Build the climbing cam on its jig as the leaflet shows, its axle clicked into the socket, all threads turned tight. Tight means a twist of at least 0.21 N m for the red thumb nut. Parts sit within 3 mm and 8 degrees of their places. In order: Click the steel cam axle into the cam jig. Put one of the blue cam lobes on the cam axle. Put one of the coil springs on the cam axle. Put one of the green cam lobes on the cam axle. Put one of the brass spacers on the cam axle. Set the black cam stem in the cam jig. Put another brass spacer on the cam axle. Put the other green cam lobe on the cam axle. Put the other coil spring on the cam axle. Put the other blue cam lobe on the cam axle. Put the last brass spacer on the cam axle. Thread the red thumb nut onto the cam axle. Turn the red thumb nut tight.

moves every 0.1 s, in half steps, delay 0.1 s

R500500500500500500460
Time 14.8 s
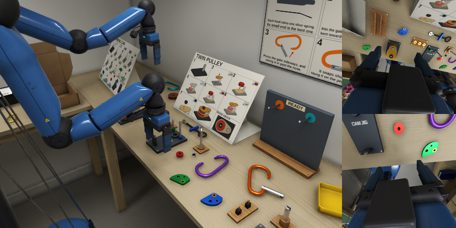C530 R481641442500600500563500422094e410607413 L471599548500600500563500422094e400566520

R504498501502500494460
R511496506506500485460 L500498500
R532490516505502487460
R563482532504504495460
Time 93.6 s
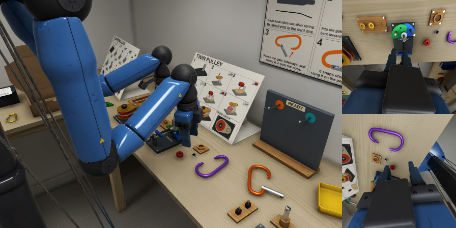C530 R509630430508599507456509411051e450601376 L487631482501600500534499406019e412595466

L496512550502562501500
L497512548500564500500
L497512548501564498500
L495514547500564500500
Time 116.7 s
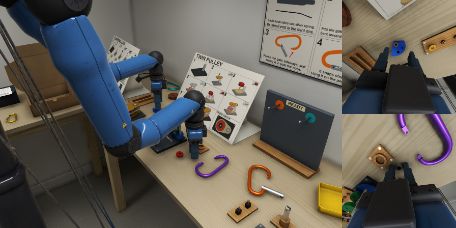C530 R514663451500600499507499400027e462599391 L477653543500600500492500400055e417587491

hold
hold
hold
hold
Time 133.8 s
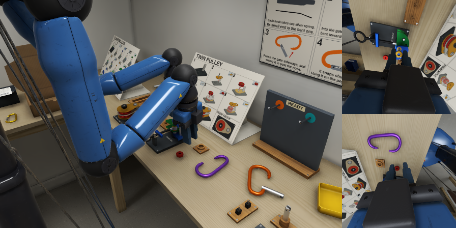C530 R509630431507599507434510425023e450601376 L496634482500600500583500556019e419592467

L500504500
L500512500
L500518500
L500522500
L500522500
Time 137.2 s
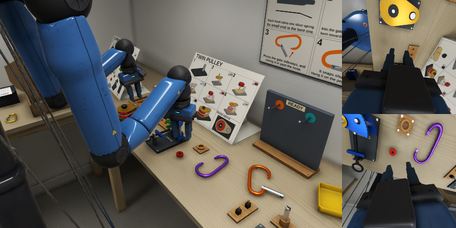C530 R502638446502600502592499460039e455601383 L454630514508599506583490555027e389600465

R491520518497440501500
R492526516497438501500
R492532516497440501500
R494538515497450501500
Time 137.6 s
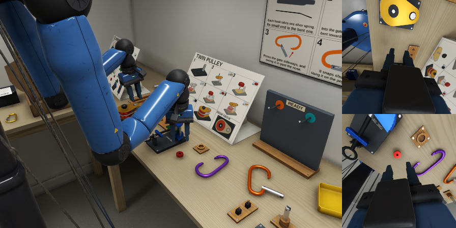C530 R501642450501600501600499500039e455600385 L454630514508599506583490555027e389600465

R496540511499460502500
R498534506500476500500
R497524501501490498500
R498514499
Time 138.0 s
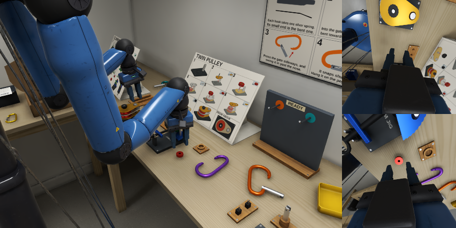C530 R500651452500600499595500531039e456600386 L454630514508599506583490555027e389600465

R500506500
R500502500
hold
hold
hold
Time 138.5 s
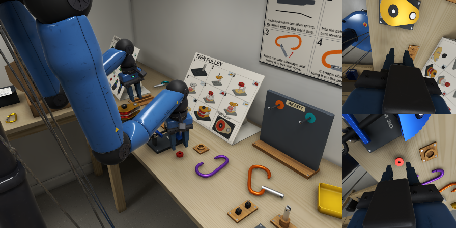C530 R500653452501600500595500532039e455600386 L454630514508599506583490555027e389600465

hold
R500514500
R500530500
R500538500499500502500
R500538500
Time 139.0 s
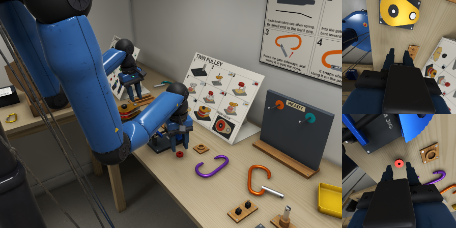C530 R500656452501600500595500532039e455600386 L454630514508599506583490555027e389600465

R500528500
R500516500
R500508500
R500504500502500501461
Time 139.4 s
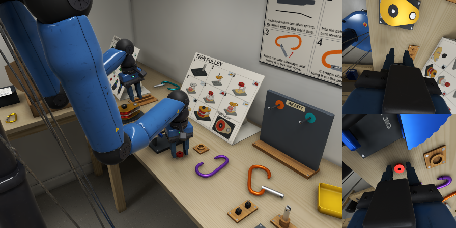C530 R500662452500600499595500532039e456600386 L454630514508599506583490555027e389600465

R500502500
hold
hold
hold
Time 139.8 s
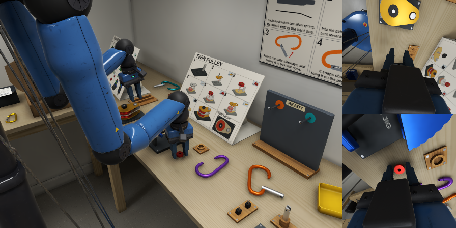C530 R500663452499600500595500532029e456600386 L454630514508599506583490555027e389600465

hold
R500498500
R500484500
R500466500
R500440500
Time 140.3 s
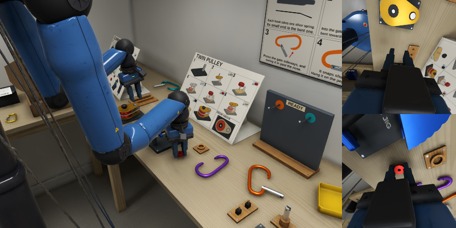C530 R500662452500600500595500532026e455600386 L454630514508599506583490555027e389600465

R500418500498498499500
R499404508498490499500
R497402520500480500500
R493424540500460500500
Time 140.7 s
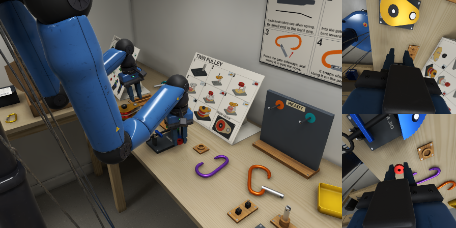C530 R500645453500600500594500535026e456600387 L454630514508599506583490555027e389600465

R492452557499444502500
R491476563497438501500
R491492563500436500500
R491498563503436499500
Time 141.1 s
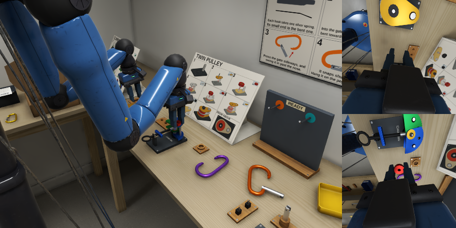C530 R498633464500600499574501567026e461597397 L454630514508599507583490555027e389600465

R492498561502440501500
R492498555500446500500
R494498545501456498500
R495498530503470499500
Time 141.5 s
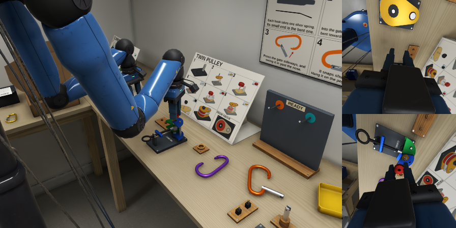C530 R497633477500600499537501593026e464594407 L454630514508599507583490555027e389600465

R498500516502482501500
R499500508500490500500
R499498504500494500500
hold
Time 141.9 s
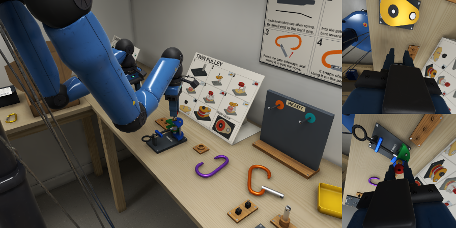C530 R496633482500600500521500598026e464592411 L454630514508599506583490555027e389600465

hold
R500500500
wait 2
R498506499
R497510501
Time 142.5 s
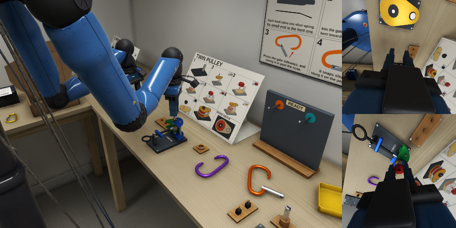C530 R496633482500600500520500598026e464592411 L454630514508599506583490555027e389600465

R498514499
R498514499
R500516500
R500514500
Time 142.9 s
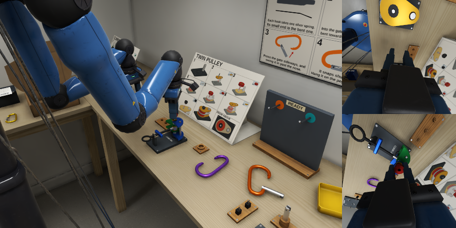C530 R496636482500600500520500598026e464593410 L454630514508599506583490555027e389600465

hold
R500504500
hold
hold
R500504500500548500500
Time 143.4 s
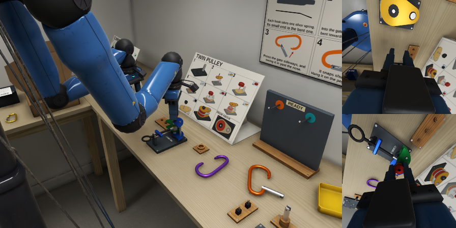C530 R496637482500600500520500598026e464592410 L454630514508599507583489555027e389600465

R500504500500594500500
R500504500500610500500
R500504500500612500500
R500504500500612500500
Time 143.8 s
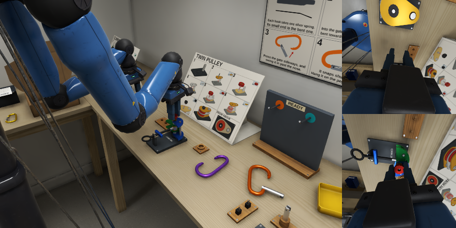C530 R496637482500600500569500573026e464593410 L454630514508599506583490555027e389600465

R500504500500612500500
R500504500500614500500
R498504499500614500500
R498504499500612500500
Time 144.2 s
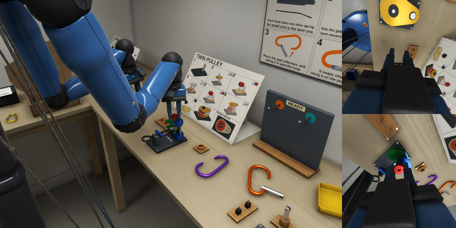C530 R496637482500600500600500496026e464592410 L454630514508599506583490555027e389600465

R498504499502612501500
R498504499502612501500
R498504499499612502500
R498504499499612502500
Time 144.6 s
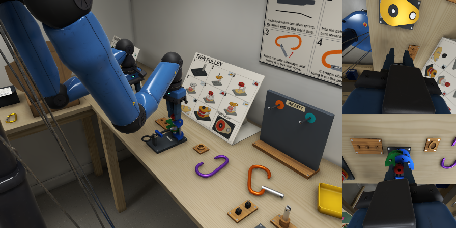C530 R496637482501600500564500423026e464593410 L454630514508599506583490555027e389600465

R498504499501614503500
R498504499502614501500
R497504501500612500500
R497504501499612502500
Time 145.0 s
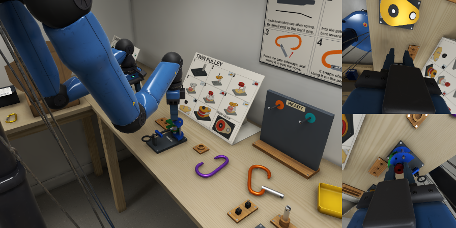C530 R496637482500600500484500401026e464593410 L454630514508599506583490555027e389600465

R497504501502612501500
R497504501502612501500
R497504501502612501500
R497504501500612500500
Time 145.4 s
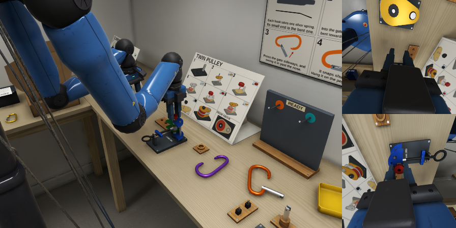C530 R496637482500600500421500438026e464593410 L454630514508599507583490555027e389600465

R497504501499604502500
R499504502500566500500
R499504502500524500500
hold
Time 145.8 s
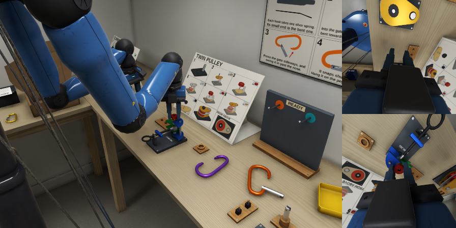C530 R496638482500600500401500513026e464593410 L454630514508599507583490555027e389600465

hold
R500500500
hold
hold
hold
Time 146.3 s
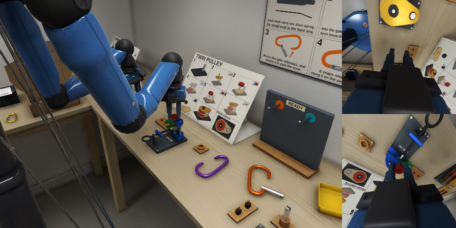C530 R496638482500600500401500515026e464593410 L454630514508599506583490555027e389601465

hold
hold
hold
hold
R500500500500500500510
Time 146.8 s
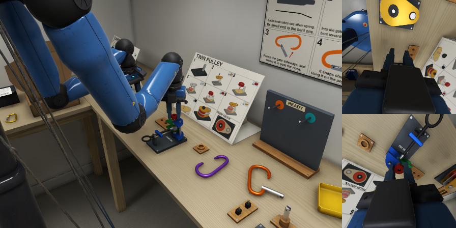C530 R496638482500600500401500515026e464593410 L454630514508599506583490555027e389600465

R500500500500500500509
hold
hold
hold
hold
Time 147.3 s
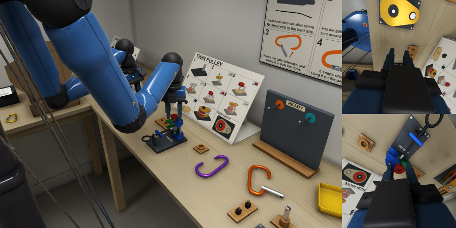C530 R496638482500600500401500515036e464593410 L454630514508599506583490555027e389600465

R500500500500490500500
R500502500500446500500
R497502501500404500500
R497502501500386500500
